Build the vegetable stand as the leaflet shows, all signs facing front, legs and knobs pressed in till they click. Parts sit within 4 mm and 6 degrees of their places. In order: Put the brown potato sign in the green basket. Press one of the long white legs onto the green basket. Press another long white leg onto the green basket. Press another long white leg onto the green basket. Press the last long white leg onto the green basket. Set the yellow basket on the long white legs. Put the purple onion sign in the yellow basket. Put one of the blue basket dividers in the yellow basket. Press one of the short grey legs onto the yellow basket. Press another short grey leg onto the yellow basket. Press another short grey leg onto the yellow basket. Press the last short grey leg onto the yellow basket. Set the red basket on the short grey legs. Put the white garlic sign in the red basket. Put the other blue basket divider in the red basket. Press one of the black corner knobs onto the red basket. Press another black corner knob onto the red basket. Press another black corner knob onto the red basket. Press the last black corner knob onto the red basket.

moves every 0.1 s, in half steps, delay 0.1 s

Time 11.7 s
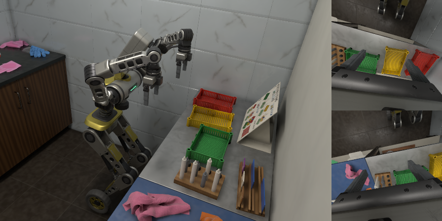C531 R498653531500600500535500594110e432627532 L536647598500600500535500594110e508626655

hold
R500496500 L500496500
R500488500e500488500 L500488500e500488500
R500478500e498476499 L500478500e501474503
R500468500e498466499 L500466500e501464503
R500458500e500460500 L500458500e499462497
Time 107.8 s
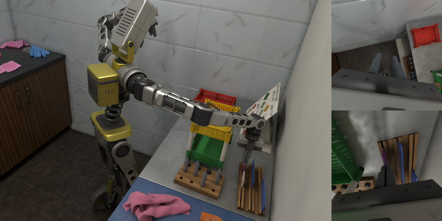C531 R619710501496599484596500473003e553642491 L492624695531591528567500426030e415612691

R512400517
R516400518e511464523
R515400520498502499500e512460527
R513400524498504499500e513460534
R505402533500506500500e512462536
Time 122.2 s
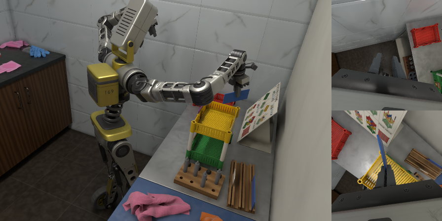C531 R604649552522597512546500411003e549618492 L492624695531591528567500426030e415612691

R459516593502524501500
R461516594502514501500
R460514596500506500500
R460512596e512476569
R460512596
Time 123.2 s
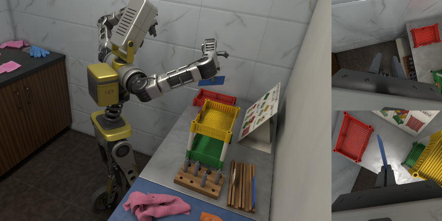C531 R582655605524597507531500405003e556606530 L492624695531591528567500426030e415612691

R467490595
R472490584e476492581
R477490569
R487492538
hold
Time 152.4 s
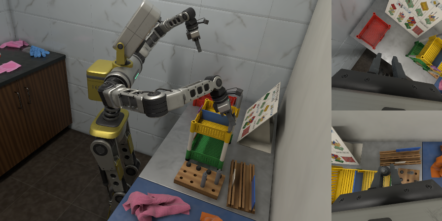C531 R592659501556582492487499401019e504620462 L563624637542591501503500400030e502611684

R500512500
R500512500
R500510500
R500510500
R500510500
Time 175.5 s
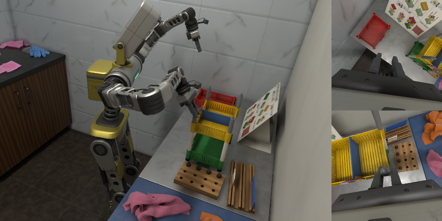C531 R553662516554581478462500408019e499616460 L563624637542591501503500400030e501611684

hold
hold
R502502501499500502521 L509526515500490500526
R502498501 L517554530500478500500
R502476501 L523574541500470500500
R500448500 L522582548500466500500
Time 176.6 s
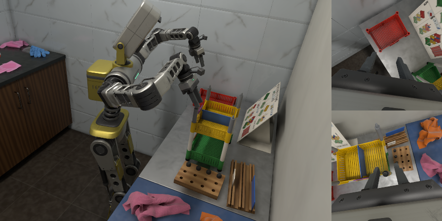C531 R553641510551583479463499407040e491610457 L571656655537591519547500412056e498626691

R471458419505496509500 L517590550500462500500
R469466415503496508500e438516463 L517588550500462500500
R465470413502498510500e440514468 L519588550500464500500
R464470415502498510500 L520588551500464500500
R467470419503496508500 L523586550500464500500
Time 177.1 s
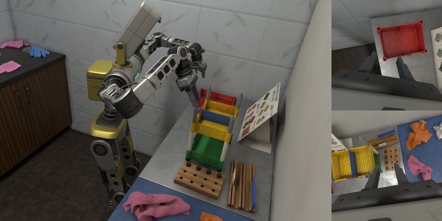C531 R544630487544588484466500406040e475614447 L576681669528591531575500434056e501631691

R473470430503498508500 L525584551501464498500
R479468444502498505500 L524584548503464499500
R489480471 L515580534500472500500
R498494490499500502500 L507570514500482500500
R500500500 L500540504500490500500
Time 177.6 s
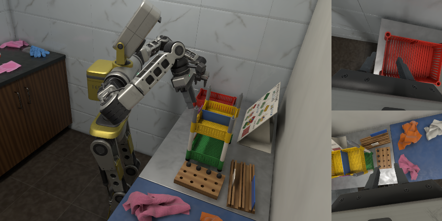C531 R539623473541590487468501405040e470617445 L581702681517591538591500458056e508633687

L500512500
hold
hold
hold
hold
L501534503500500500474e502520501
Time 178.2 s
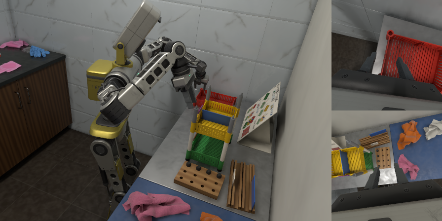C531 R539623473540591487468500405040e470616445 L581707681516591539593500462056e510634686

L502566505
L502576505
L504564502
L499550502
L499534502
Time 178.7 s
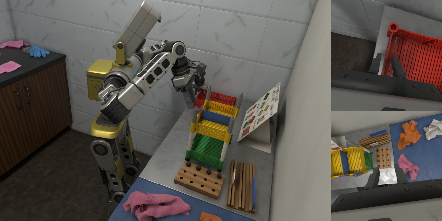C531 R539624473540591487468500405040e470616445 L582724682515591539593501463030e514641684

L499518502
hold
hold
L500500500498502499470
hold
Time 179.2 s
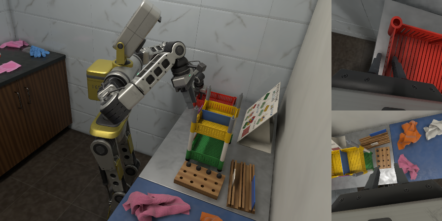C531 R539623473540591487468500405040e470616445 L582727682516591539593500463030e514642683

L500500500500500500500
hold
hold
hold
L502468496500504500500
L503436493500512500500
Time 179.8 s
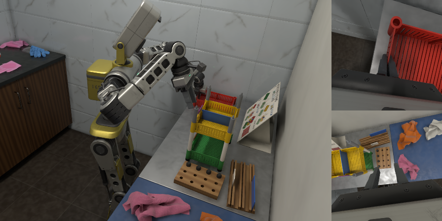C531 R539624473540591487468500405040e470616445 L582727682516591539592501462003e513641684

L507412481499520497500
L506400468499524497500e473472516
L508396458501528498500e480468510
L508398455501528498500
L508398455498528499500
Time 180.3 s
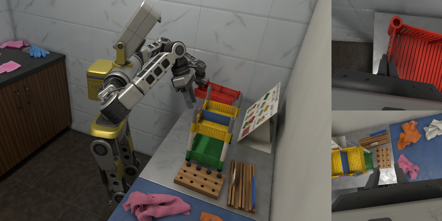C531 R539624473540591487468500405040e470616445 L583704676523591535583501444003e508635687

L508400455498528499500
L508400455499528497500
L508400453499528497500
L508400449498528499500
L510404445498528499500e514464484
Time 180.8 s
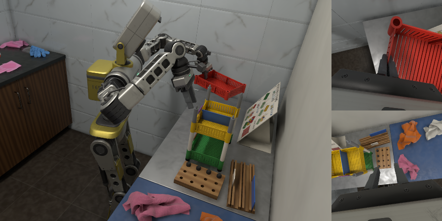C531 R539623473540591487468500405040e470616445 L585673662532591527562501422003e508628686

L511408439498530499500e515460481
L509412434499530497500e523462473
L510418425499528497500e525462470
L510426416498528499500e528460462
L511436408498528499500e531462457
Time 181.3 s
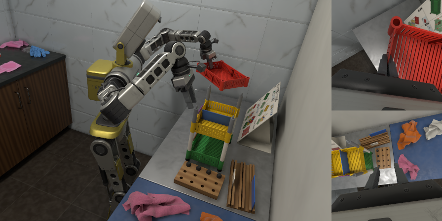C531 R539623473540591486468500405040e470616445 L588651646538591518540501408003e513619681

L511446404498528499500e533464452
L512458398498528499500e535468448
L512470393498528499500e534474445
L513482391498530499500e532480444
L513490389498530499500e534486441
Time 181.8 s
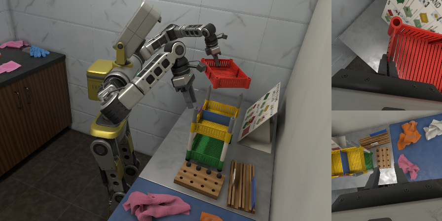C531 R539623473540591486468500405040e470616445 L591638618541591507514501401003e522609666

L512496387496528498500e534490436
L510500388498528499500e531492433
L512500389498530499500e528494429
L512498389497530501500e526498424
L509492390497528501500e524500419
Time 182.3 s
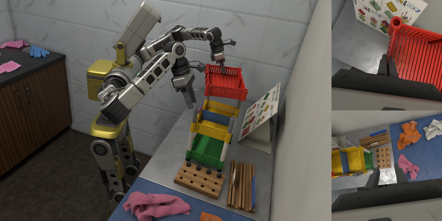C531 R539624473540591486468500405040e470616445 L595637584541591493482501402003e533606643

L507492398498526499500e517500424
L504512434496522498500e512508459
L500534471496516498500e510518498
L500526496
L499508502497502501500
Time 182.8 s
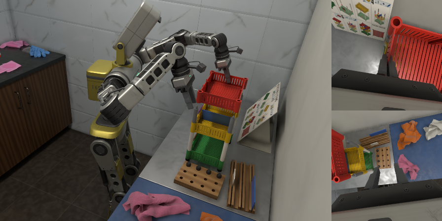C531 R539624473540591487468500405040e470616445 L596641566540591485462501407003e537608633

hold
hold
hold
L499502502
L500508500498500504500
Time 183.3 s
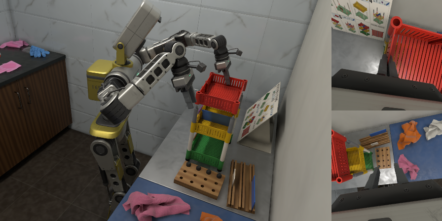C531 R539624473540591487468500405040e470616445 L596641566539591484462500407003e537608633

L500512500
L500510500
L500510500
L498510499497500501500
L498510499
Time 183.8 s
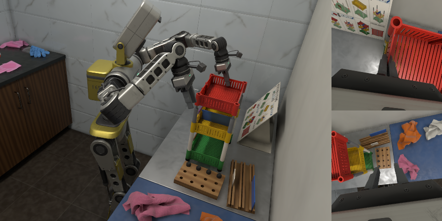C531 R539623473540591487468500405040e470616445 L596644566538591484462500407003e537610634

L500510500
L500510500
L500510500
L498510499
L498510499
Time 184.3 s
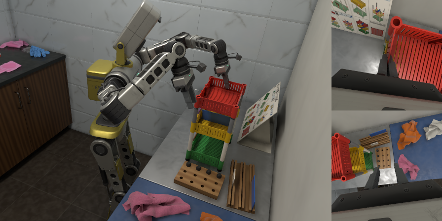C531 R539624473540591487468500405040e470616445 L597647566538591484462500407003e538611635

L500510500
L500510500
L499512502
L500514500
L500500500
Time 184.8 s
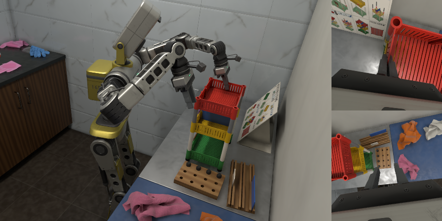C531 R538623473540591487468500405040e470616445 L596649566538591484462500407003e538612635

hold
hold
hold
hold
hold
L500500500500500500527
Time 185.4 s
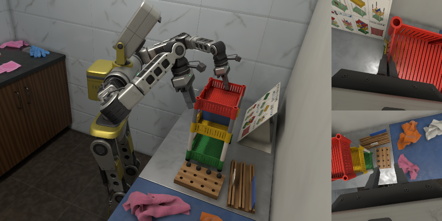C531 R539623473540591487468500405040e470616445 L596649566538591484462500407003e538612635

hold
hold
hold
L500494500
L500470500
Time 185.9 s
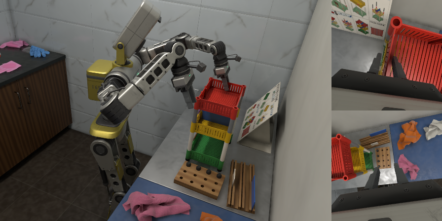C531 R539623473540591487468500405040e470616445 L597648566538591484462500407030e538612635

L498442504
L491426514
L485428533502498501500
L476446562500492500500e477472545
L466468583500486500500e471480573
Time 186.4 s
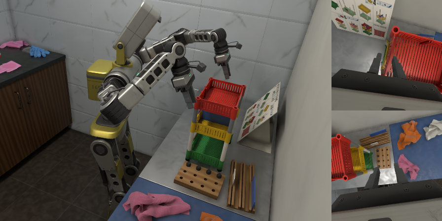C531 R539624473540591487468500405040e470616445 L593631573539591485465500406030e534605638

L462480593500484500500
L458486591500484500500
L456490590500484500500
L456490592500484500500
L456492592502484501500e457506570
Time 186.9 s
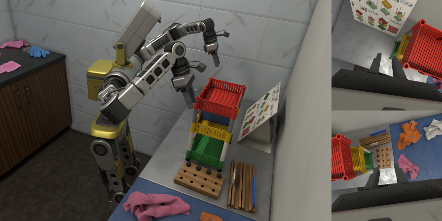C531 R539624473540591487468500405040e470616445 L583627596541591490478500402030e527605656

L456492590502484501500e454508567
L458492591500484500500e454516562
L457490593500484500500e454520558
L457490593501484503500e453522553
L460490587499484502500
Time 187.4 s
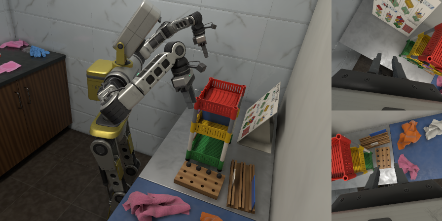C531 R539623473540591487468500405040e470616445 L569624624542591497495500400030e511610678

L468492575500486500500
L475494559502490501500
L486496531
hold
hold
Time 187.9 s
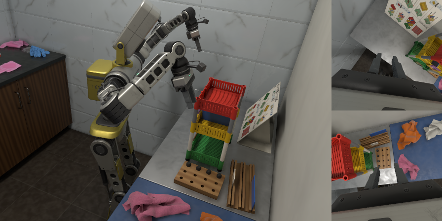C531 R539623473540591487468500405040e470616445 L563623637542591501502500400030e505614684

hold
B500500502
B500500512
B500500528
R501500503 L501500503 B500500544
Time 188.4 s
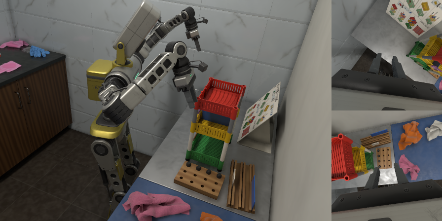C531 R542624476541591488472500404040e475616446 L561623641542591503506500400030e500614686

L500502504 B500500556
R501500503 L498500504500498500500 B500500563
B500500564
B500500559
B500500550
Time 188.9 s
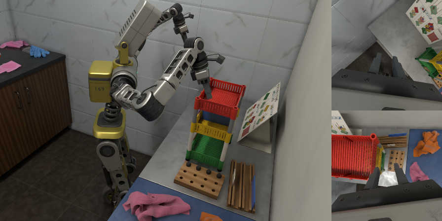C531 R562624501542591498495500400040e503616455 L541623665540591512529500404030e472614695

L501500498 B500500536
B500500520
R499500497 L502500496
hold
hold
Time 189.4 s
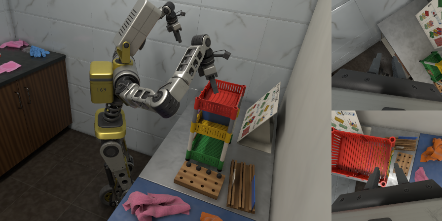C531 R566624509542591501502500400040e511616459 L534623671539591515536500407030e464614696

hold
R500500500
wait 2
R497518479499488502510
R496536456500476504500
R511554448499470506500
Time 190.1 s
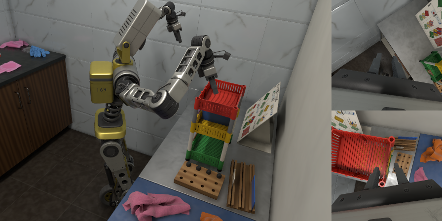C531 R566626506541591503508500400050e508621456 L534623672539591515536500407030e464614696

R527564451499466506500
R537570458498464508500
R543572460497464507500
R545572464497464505500
R547570464497464505500
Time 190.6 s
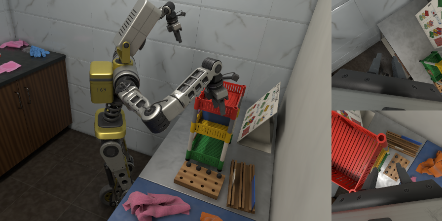C531 R574645493532594514540500408050e504630452 L534623671539591515536500407030e464614696

R548572467495464506500
R546572471495464506500
R545574474496464505500
R546576477496464505500e527502517
R546578482494464504500
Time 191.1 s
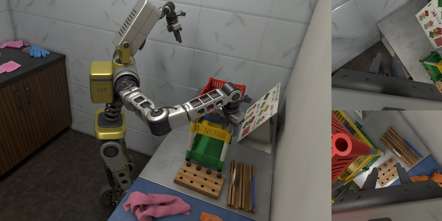C531 R586663485521596519566501425050e509632454 L534623671539591515536500407030e464614696

R543578487494464504500
R541582492494462504500
R540584499493462501500
R537586502493464501500
R534584502493466501500
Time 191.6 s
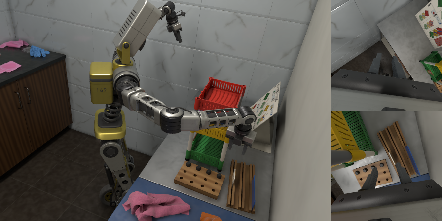C531 R599688482509598519590500456050e524636464 L534623671539591515536500407030e464614696

R523580502495472502500
R510570502496480500500
R502542501498488499500
R500512500498496499500
hold
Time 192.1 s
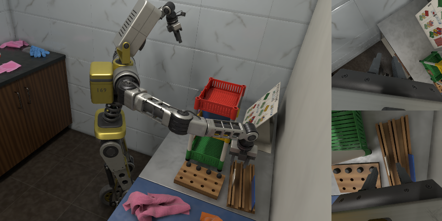C531 R603705483504598517597500474050e529642470 L534623671539591515536500407030e464614696

hold
R499522497500502500474
R497546497
R496552498
R498544499
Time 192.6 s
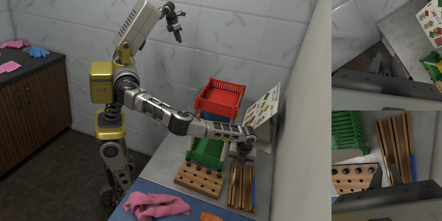C531 R603711482505599517596500473024e529645471 L534623671539591515536500407030e464614696

R498532499
R498524499
hold
hold
R500500500500500500476
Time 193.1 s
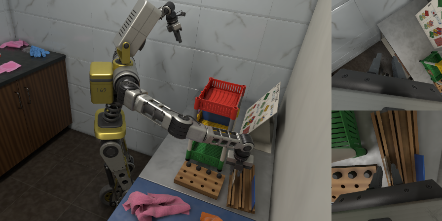C531 R602718482505599517596500473024e530648471 L534623671539591515536500407030e464614696

R500500500
hold
hold
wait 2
R500470500
R500438500
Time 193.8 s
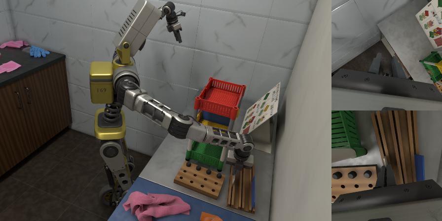C531 R602718482504599517596500473003e529646471 L535623671539591515536500407030e464614696

R497416501
R497404503e493456490 Le499500502
R498396504
R498396504
R497396503
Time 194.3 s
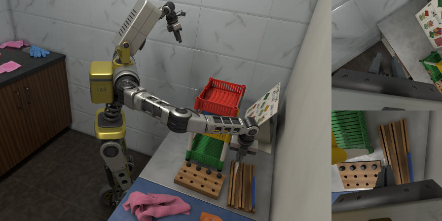C531 R602695483505598517596500473003e528638468 L534623671539591515536500407030e464614696

R498394504
R498394504
R498396504
R497396505
R496396509
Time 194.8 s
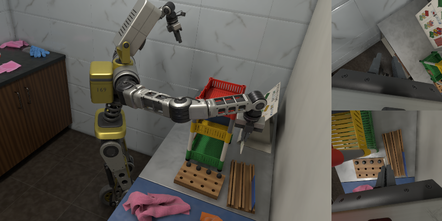C531 R601663484505598517596500473003e529624473 L534623671539591515536500407030e464614696

R493396515505502498500
R491398520512502497500
R485400528514502498500
R480404539512504497500
R474412552511504496500
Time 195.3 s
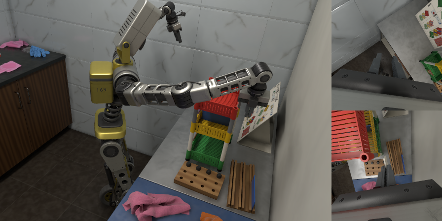C531 R598634490507597525596500472003e530612480 L535623671539591515536500407030e464614696

R467424562511504496500
R458442571510504498500e477482483
R452458579507504499500
R449476587
R446488589500502500500
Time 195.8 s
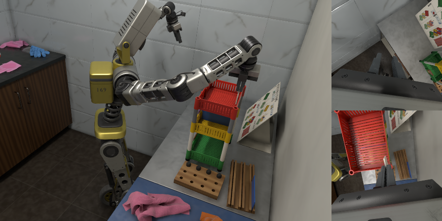C531 R587617509511594532595500468003e525608476 L534623671539591515536500407030e464614696

R446494589497504501500
R446496589497504503500
R446498589493504506500
R446500589489502506500e505470531
R446506588487502505500e498458534
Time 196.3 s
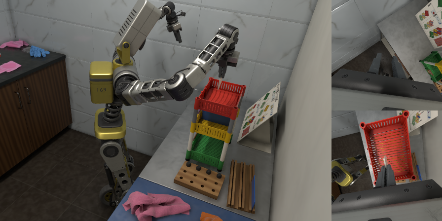C531 R572616533510596526593500465003e525604479 L534623671539591515536500407030e464614696

R448516580487504505500e499464535
R465536552489504506500e504490520
R485552524494502504500e506508501
R496538505e505512494
R499512497
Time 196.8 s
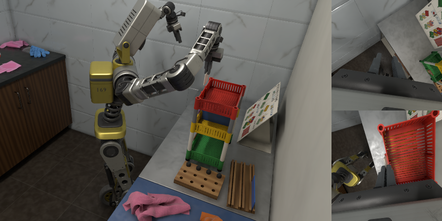C531 R562624548507598516593500462003e525601483 L535623671539591515536500407030e464614696

R500500500500500500500
hold
hold
R501506498
R500510500
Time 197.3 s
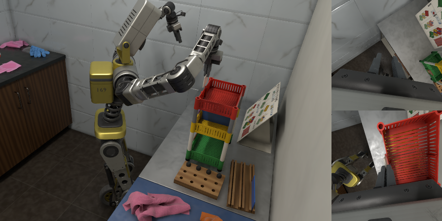C531 R562625548507598516593500462003e526602483 L535623671539591515536500407030e464614696

R500512500
R500510500
R501508498
R503506499
R503506499
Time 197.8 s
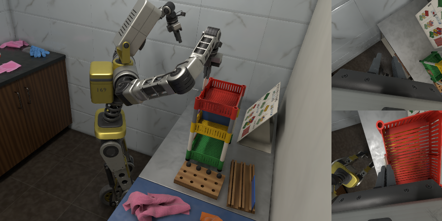C531 R562627548507598516593500462003e526603482 L534623671539591515536500407030e464614696

R503508499
R501510498
R500510500
R500512500
R500512500
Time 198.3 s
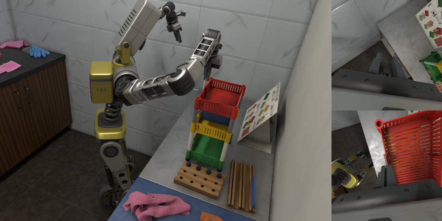C531 R563630548507598516593500462003e526604481 L534623671539591515536500407030e464614696

R500516500
R500500500
hold
hold
R500500500
